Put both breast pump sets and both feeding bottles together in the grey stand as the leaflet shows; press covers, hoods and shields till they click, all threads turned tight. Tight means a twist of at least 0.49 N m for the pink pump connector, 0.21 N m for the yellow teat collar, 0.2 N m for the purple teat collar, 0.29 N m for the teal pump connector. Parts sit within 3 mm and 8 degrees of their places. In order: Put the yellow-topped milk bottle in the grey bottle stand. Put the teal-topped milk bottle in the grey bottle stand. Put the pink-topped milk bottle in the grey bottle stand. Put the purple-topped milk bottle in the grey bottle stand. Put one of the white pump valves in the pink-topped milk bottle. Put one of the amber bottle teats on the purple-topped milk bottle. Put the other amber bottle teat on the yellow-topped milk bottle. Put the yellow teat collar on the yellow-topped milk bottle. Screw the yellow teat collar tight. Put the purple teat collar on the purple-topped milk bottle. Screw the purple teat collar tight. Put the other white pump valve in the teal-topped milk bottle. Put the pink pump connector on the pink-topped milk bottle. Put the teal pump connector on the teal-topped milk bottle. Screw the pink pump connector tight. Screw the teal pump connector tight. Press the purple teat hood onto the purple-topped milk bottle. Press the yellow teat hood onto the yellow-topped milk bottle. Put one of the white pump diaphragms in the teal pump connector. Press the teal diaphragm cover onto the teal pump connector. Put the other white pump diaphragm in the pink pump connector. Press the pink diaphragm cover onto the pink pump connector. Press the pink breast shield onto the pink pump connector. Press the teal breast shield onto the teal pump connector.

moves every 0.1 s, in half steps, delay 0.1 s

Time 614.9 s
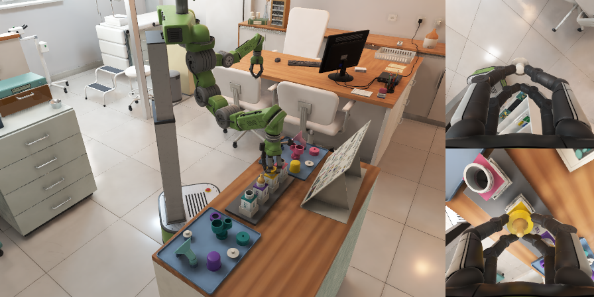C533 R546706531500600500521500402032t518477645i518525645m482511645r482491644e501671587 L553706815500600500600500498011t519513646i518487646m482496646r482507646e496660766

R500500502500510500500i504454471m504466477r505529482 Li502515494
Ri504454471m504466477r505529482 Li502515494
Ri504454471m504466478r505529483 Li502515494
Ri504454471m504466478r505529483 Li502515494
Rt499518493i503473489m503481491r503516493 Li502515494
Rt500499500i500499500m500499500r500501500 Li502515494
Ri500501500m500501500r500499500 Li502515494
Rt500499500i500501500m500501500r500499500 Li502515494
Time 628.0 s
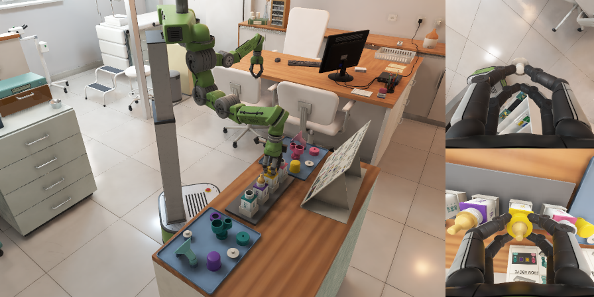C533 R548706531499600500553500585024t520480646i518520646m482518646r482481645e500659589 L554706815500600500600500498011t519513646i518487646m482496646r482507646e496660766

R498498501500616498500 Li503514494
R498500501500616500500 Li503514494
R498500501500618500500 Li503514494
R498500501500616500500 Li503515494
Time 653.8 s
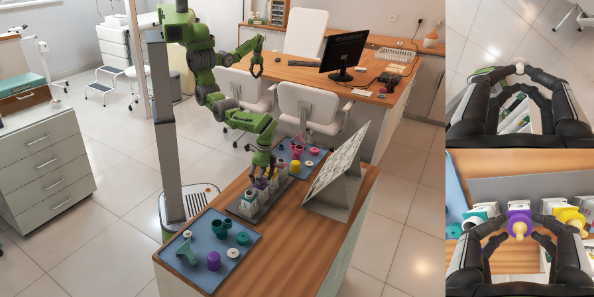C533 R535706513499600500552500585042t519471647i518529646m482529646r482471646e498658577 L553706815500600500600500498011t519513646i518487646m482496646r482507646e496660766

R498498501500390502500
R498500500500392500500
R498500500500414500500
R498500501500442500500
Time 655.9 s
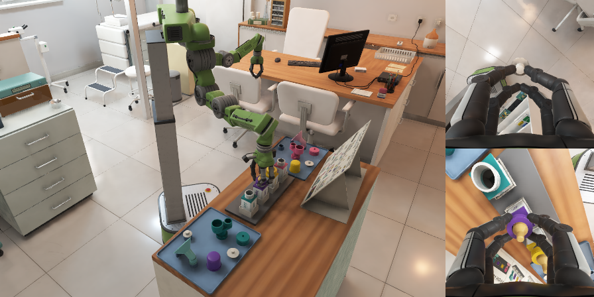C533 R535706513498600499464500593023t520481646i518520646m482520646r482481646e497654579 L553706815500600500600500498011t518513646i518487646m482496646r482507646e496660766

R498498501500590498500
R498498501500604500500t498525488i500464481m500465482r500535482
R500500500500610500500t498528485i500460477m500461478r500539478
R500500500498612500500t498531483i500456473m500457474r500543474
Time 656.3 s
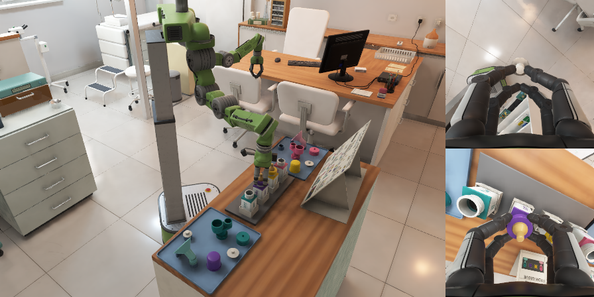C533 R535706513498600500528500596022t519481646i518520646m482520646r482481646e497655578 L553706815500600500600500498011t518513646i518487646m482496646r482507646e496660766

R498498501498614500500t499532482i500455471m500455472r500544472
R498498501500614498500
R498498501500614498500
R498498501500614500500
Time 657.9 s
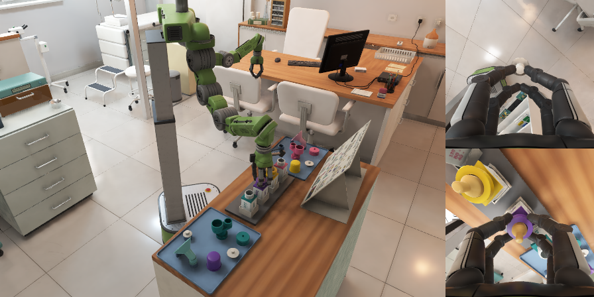C533 R535707513501600501520501402022t519482646i518520646m482520646r482481646e498668575 L553706815500600500600500498011t518513646i518487646m482496646r482507646e496660766

R498498501500538498500i501457474m501458475r501541475
R498498501500526498500t498523489i501465482m501466482r501533483
Rt499526487i501462479m501463479r501536480
Rt499529484i501458475m501459475r501540476
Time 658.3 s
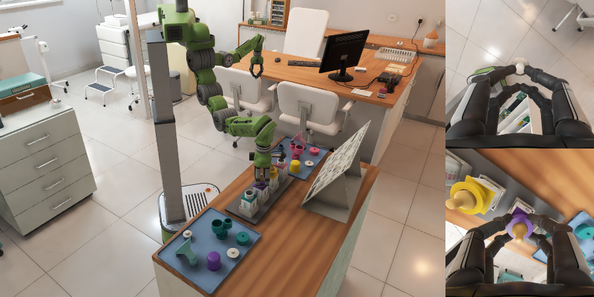C533 R535707513501600501498501400022t519481646i518520646m482520646r482481646e498669575 L553706815500600500600500498011t518513646i518487646m482496646r482507646e496660766

Rt499532482i501455471m501455471r501543472
Ri501455471m501455471r501543472
R500498502500506500500i501455471m501456471r501543472
R500498502500510500500i501455471m501456471r501543472
R500498502500510500500i501455472m501456472r501543473
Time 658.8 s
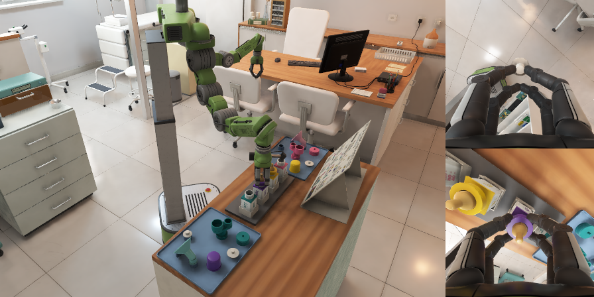C533 R535707513501600501496501400022t519482646i518519646m482519646r482482646e498669575 L553706815500600500600500498011t518513646i518487646m482496646r482507646e496660766

R500498502500510500500i501455472m501456472r501543473
R498498501500508500500i501455472m501456472r501543473
Ri501455472m501456472r501543473 Lt501490496i499514494
Ri501455472m501456472r501543473 Li499514494
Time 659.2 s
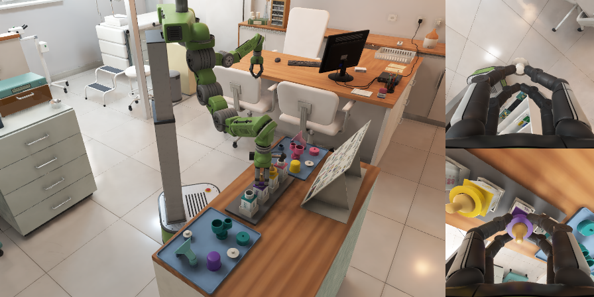C533 R535707513501600500493500400021t519482646i518519646m482519646r482482646e498669575 L553706814500600500600500498011t518513646i518487646m482496646r482507646e496660766

Ri501455472m501456472r501543473 Li499514494
Rt499528486i501460477m501461477r501538478 Li499514494
Rt499512495i501482493m501482493r501518493 L491494502i499514494
Rt500499500i500500501m500500501r500500501 L485486502i499514494
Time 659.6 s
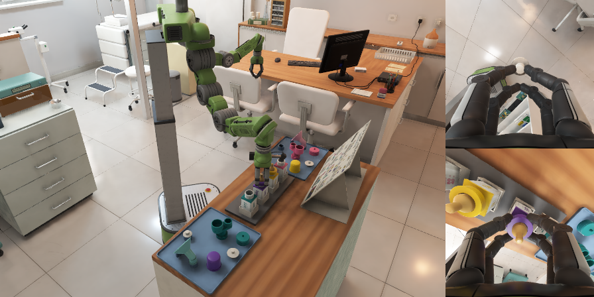C533 R535707513501600500493500400022t519482646i518519646m482520646r482481646e498669575 L553706815500600500600500498011t519513646i518487646m482496646r482507646e496660766

Rt500499500i500501500m500501500r500499500 L472474503i499514494
Rt500499500i500501500r500499500 L462460505i499514494
Rt500499499i500501499m500500499r500498499 L451450504
Rt500497500i500504500m500503500r500496500 L443442506
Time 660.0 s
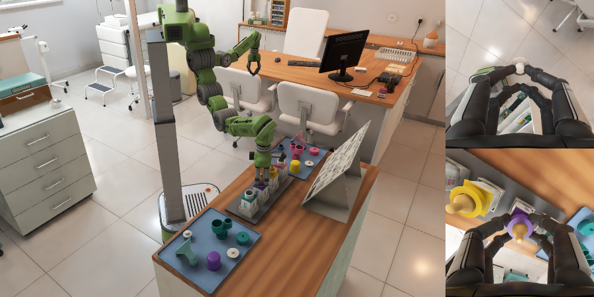C533 R535707513501600500492500400027t519478646i518522647m482523647r482479646e498669575 L547700815500600501600500498011t519513646i518487646m482496646r482507646e493660766

Rt500491500i500509500m500507500r500490500 L445446505
R498496500i500510500m500508500r500489500 L455454505
R500484500t499495500i500507500r500493500 L470468505
R500468502i500502500m500502500r500498500 L481480503
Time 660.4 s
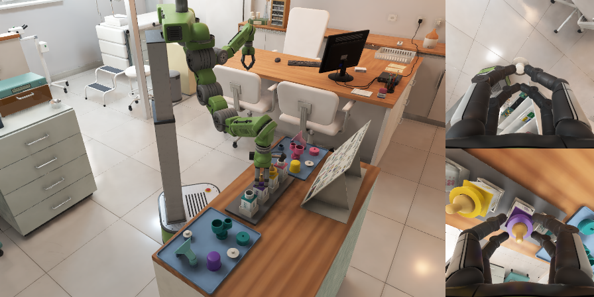C533 R535706512501600501491501400044t519470646i518530647m482530647r482470646e498669575 L537689816501600501600499498011t519513646i518487646m482496646r482507646e486655765

R499444504i500499500 L489492503
R496422507m500499500
R494432523500496500500
R491462545500490500500
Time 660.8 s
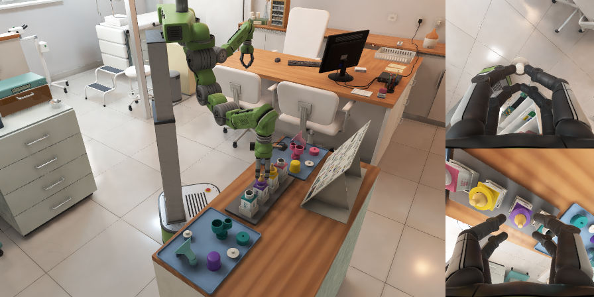C533 R535694513501600500491500400044t518470646i518530646m482530647r482469646e499661575 L536688816500600500600500498011t519513646i518487646m482496646r482507646e485653765

R488498573500482500500
R485526599502474500500
R484544614502468500500
R483548617502466500500
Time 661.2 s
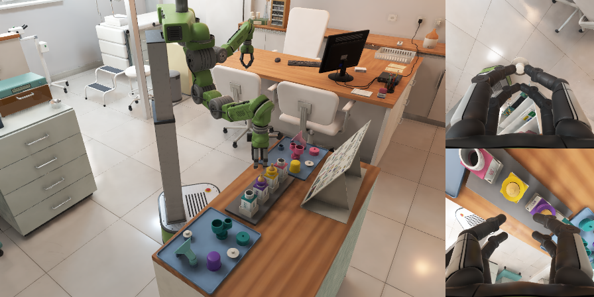C533 R533695531501600500506500400044t518470646i518530646m482530647r482470646e494660588 L536688816500600500600500498011t519513646i518487646m482496646r482507646e485652765

R483546609502470500500
R484540595504476501500 L496498499
R487530567504484501500
R492520541502490500500
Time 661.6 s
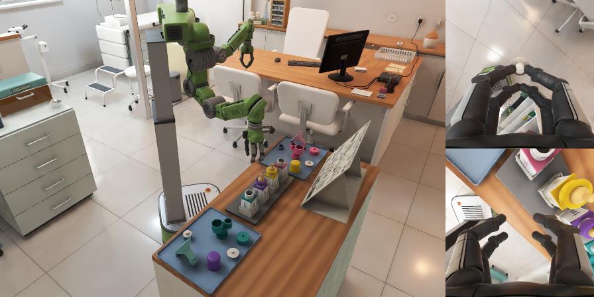C533 R530704552501600500526500404044t518470646i518530646m482530647r482470646e485669606 L535688817500600500600500498011t519513646i518487646m482496646r482507646e485652765

R497512520
R498506508
Re497472505
hold
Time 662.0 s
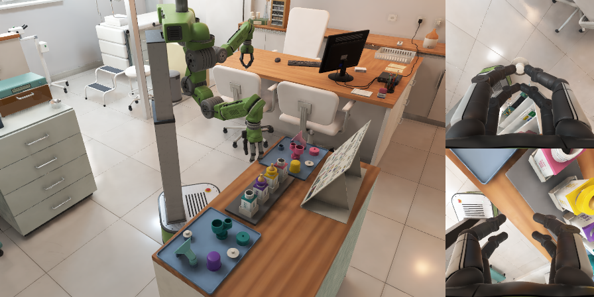C533 R529706556501600500529500404044t518470646i518530646m482530647r482470646e482671611 L535688817500600500600500498011t519513646i518487646m482496646r482507646e485652765

hold
B496498497
B487492489
B475486480
B465480471
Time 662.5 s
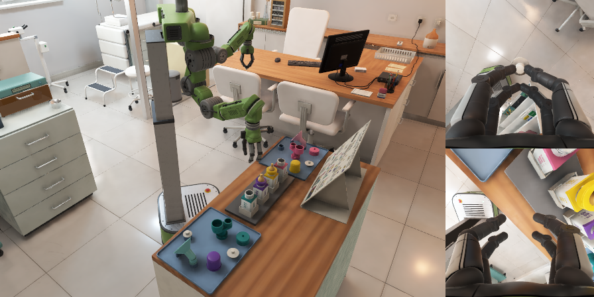C533 R527705554501600500528500404044t518470646i518530646m482530647r482470646e480671608 L536689815500600500600500496011t519513646i518487646m482496646r482507646e485652762

B456476464
B449472459
B444470455
B443470453
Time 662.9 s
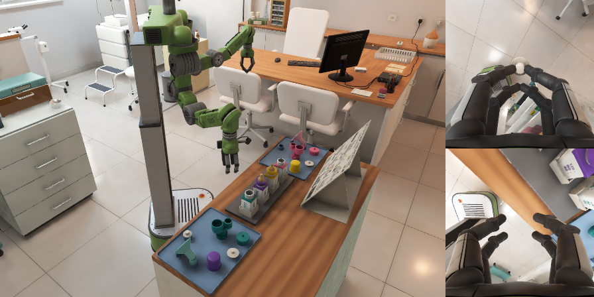C533 R498706531501600500518500402044t518470646i518530646m482530647r482470646e458671591 L534688789500600500599500486011t519513646i518487646m482496646r482507646e478652743

B444470454
B446471456
B452474460
B459478466
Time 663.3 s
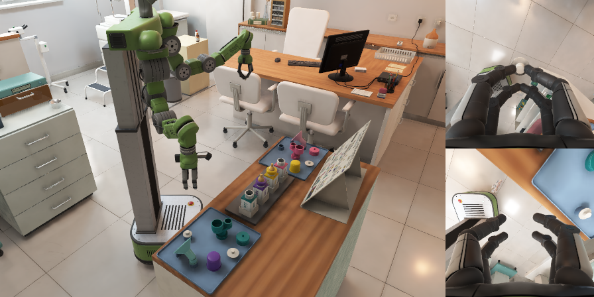C533 R458706507501600500504500400044t518470646i518530646m482530647r482470646e426671571 L529688757500600500596500473011t519513646i518487646m482496646r482507646e467652720

B469483474
B479488482
B490494491
B497494495
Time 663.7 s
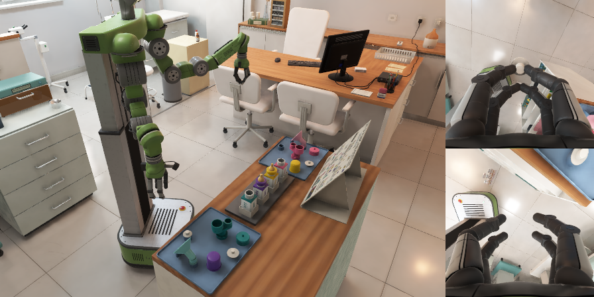C533 R432706494502600500496501400044t518470646i518530646m482530647r482470646e406671562 L523687738501600501594500465011t519513646i518487646m482496646r482507646e460652706

L507506504 B499487490
B498475480
B496463471
B494454464
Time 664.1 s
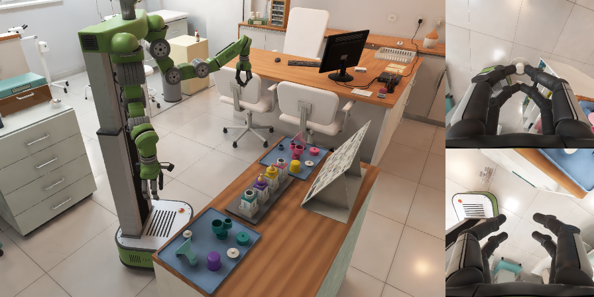C533 R428705490501600499493499400044t518470646i518530646m482530647r482470646e402671555 L527690731500600499592500462011t519513646i518487646m482496646r482507646e460652698

B493446459
B492442455
B492441454
B492441453
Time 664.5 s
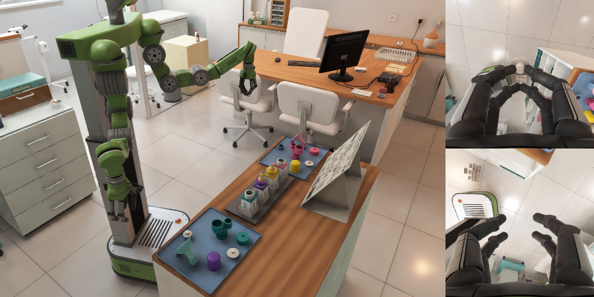C533 R403706461501600500481500402044t518470646i518530646m482530647r482470646e388671532 L530687689500600500587500451011t519513646i518487646m482496646r482507646e462652667

B493445456
B494450460
R498498501 B495457466
B496465473
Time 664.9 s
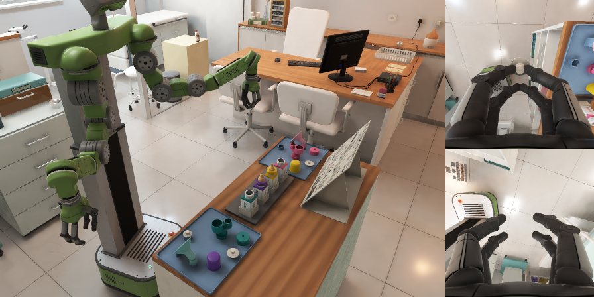C533 R375706437501600500468500405044t518470646i518530646m482530647r482470646e369671509 L531688646500600500580500440011t519513646i518487646m482496646r482507646e460652633

B497476481
B499489491
B503497495
B510499492
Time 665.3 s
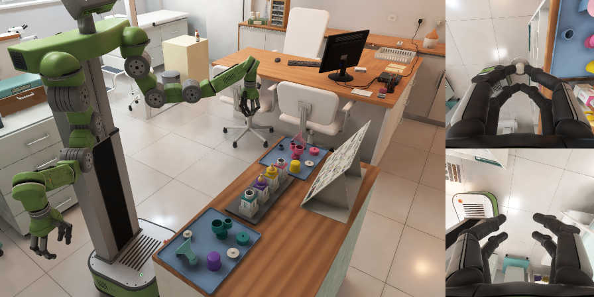C533 R361706427502600500463501407044t518470646i518530646m482530647r482470646e359671500 L528687626500600501577500436011t519513646i518487646m482496646r482507646e458652618

Lt499490496i501514495 B520497485
Li501514495 B530494477
Li501514495 B538491471
Li501514494 B544489465
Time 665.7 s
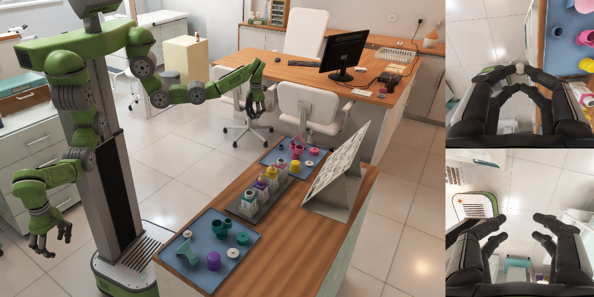C533 R361705425501600499459499409044t518470646i518530646m482530647r482470646e362671495 L537688617500600499574499433011t518513646i518487647m482496646r482507646e466652609

R501504494502500500500 B549489461
B553488458
B554488458
B554488458
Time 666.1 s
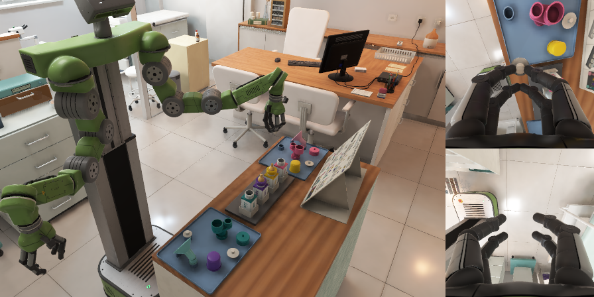C533 R361706411501600500449501414044t518470646i518530646m482530647r482470646e370671482 L558688582500600500566500425011t518513646i518487647m482496646r482507646e485652584

B552488459
B548489462
B542491466
B535492472
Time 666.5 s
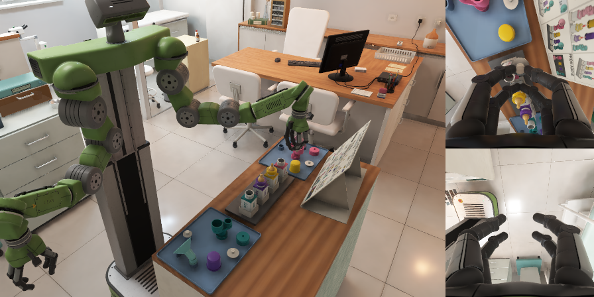C533 R360706398501600500439500421044t518470646i518530646m482530647r482470646e376671468 L575688544500600500556500417011t518513646i518487647m482496646r482507646e503652555

B527494479
B518496486
B509499493
hold
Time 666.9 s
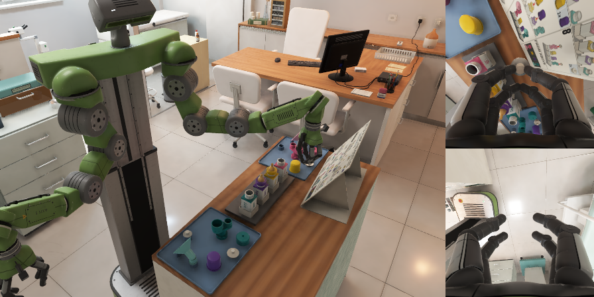C533 R357706391501600500434501425044t518470646i518530646m482530647r482470646e379671460 L582688521500600500550500414011t518513646i518487647m482496646r482507646e511652538

hold
hold
hold
hold
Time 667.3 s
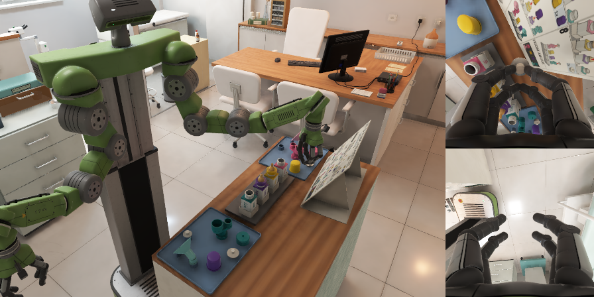C533 R357705391501600499433500425044t518470646i518530646m482530647r482470646e379671459 L582688522500600500550500414011t518513646i518487647m482496646r482507646e512652537

hold
hold
hold
hold
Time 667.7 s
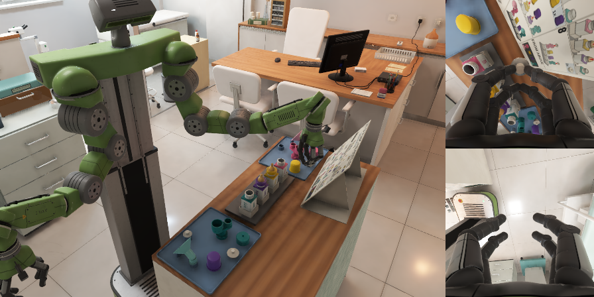C533 R357706390501600500434500425044t518470646i518530646m482530647r482470646e379671459 L583688521500600500550500413011t518513646i518487647m482496646r482507646e512652537

hold
L487502511500502500500
Re500502498 L474504522500506500500e472500512
L452510544500516500500
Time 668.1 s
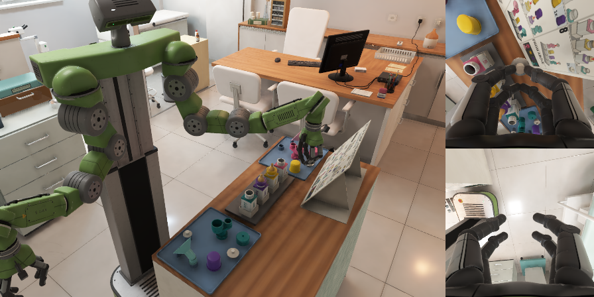C533 R357706391501600500433500425044t518470646i518530646m482530647r482470646e379671459 L582688522500600500550500413011t518513646i518487647m482496646r482507646e511653537

L433514562500524500500
L419520577500530500500
L414518580500534502500
L422518573501530502500
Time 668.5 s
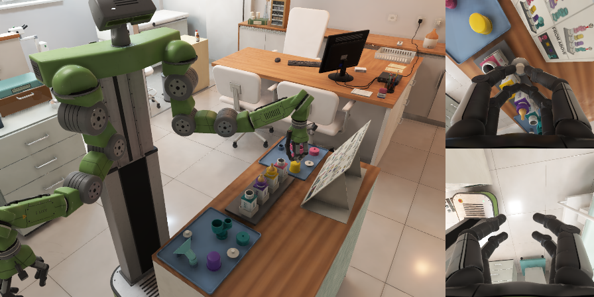C533 R357706391501600500433500425044t518470646i518530646m482530647r482470646e379671459 L569691534502600500535499406011t518513646i518487647m482496646r482507646e497656544

L435516560501524502500
L454512542501516502500
L473508526501508502500e478510507
L488504514
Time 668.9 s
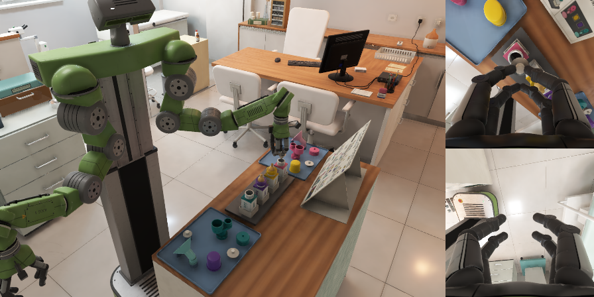C533 R357706391501600500433500425044t518470646i518530646m482530647r482470646e379671459 L555694546502600500518499402011t518513646i518487647m482496646r482507646e482658549

hold
hold
L498500501500500502500
hold
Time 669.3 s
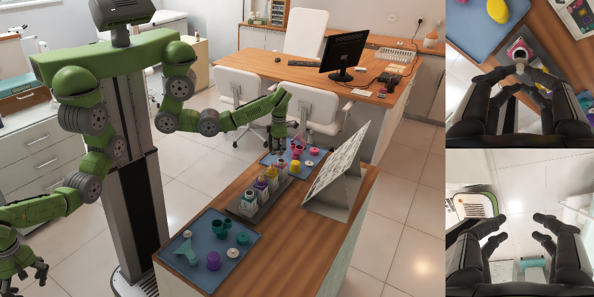C533 R357706391501600500433500425044t518470646i518530646m482530647r482470646e379671459 L554695548501600500517500401011t518513646i518487647m482496646r482507646e481659549

hold
L501502502502500500500
L506508501
L510514502504500501500
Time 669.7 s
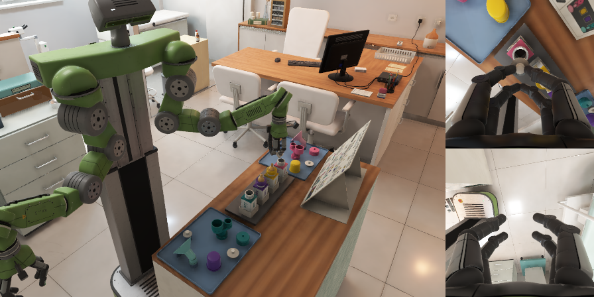C533 R357706391501600500433500425044t518470646i518530646m482530647r482470646e379671459 L554695548500600500517500401011t518513646i518487647m482496646r482507646e482659549

L512518503
L508522502502502499500
L504524501502502499500
L500522502
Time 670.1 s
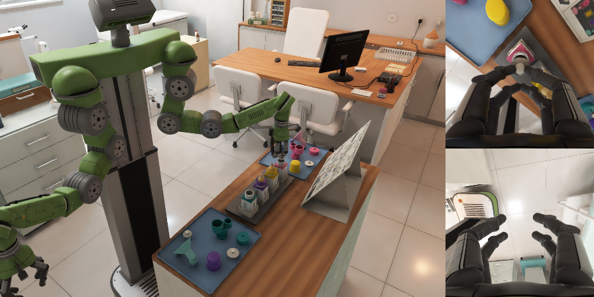C533 R357706391501600500433500425044t518470646i518530646m482530647r482470646e379671459 L556699548499600503517503401011t518513646i518487647m482496646r482507646e484661549

L499516504
L499512504
L500508502
hold
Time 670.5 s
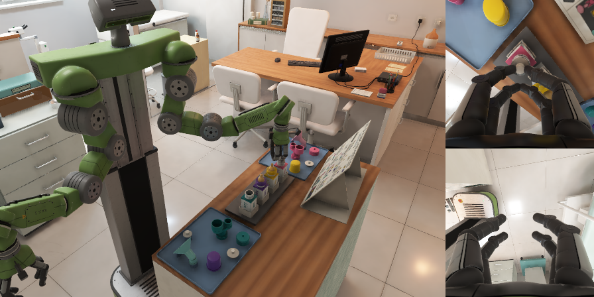C533 R357706391501600500433500425044t518470646i518530646m482530647r482470646e379671459 L556703548499600503516503401011t518513646i518487647m482496646r482507646e484664549

hold
Li499514494
Li499514494
R501500502t500502500i500497500m500497500r500502500 L498500501t500493497i499511495m500511494r500489495
R514498501500496500500t500504500i500495500m500495500r500504500 Lt500498499i500504498m500504498r500496498
R533498500500490500500m500495500e510490509 Lt500501500i500499500m500499500r500501500e500502500
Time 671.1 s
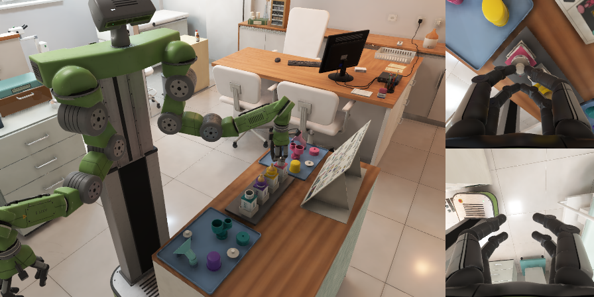C533 R358706391501600500434501425042t518471646i518529646m482529647r482470646e379671459 L556703548500600503516503401011t518513646i518487646m482496646r482507646e484664549

R565498498500480500500t500504500i500495500m500495500r500504500 Lt500501500i500499500m500499500
R596496495500472500500t500504500i500496500m500496500r500504500 Lt500502500i500498500m500498500r500502500
R617496494500464500500r500504500 Lt500502500i500498500m500498500r500502500
R623494494500458498500t500507499i500489497m500488497r500511498 Lt500506500i500495500m500493500r500507500
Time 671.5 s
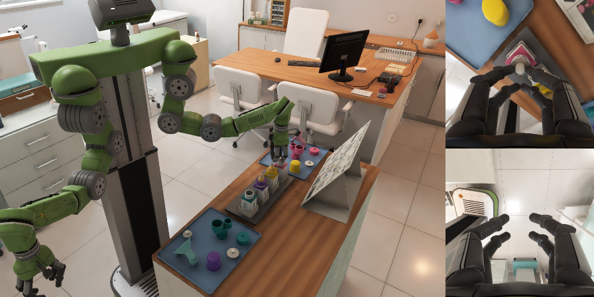C533 R374705390500600500447500415031t518476646i518523646m482523647r482475646e383670461 L556703548500600503516503401015t518516646i518484647m482493646r482509646e484665549

R627496495500454498500t500500501i500499500m500499500r500501500 Lt500511500i500490500m500483500r500515500
R626496499499452498500t500506498i500490497m500491497r500509497 L500496502t500515500i500485500m500478500r500519500
R624496515499448498500t500497501i500505501m500505501r500497501 L506492501500498500500t500517500i500482500m500477500r500521500
R622494533500444498500i500504501 L518486502500494500500t500514500i500485500m500482500r500517500
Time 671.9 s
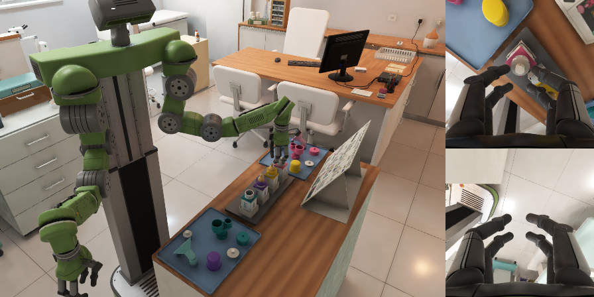C533 R401705389500600500478500402020t518481645i518517645m482517645r482482645e388669460 L557703548500600504516504401039t518529646i518473647m482477647r482524646e484665549

R618494548500442498500m500506502r500495502 L538476505498484500500t500507500i500491500
R614494557500442498500 L553470511498468500500m500494500
R613494561500442498500 L555478528500448500500
R612496563500442498500 L547494545500434500500
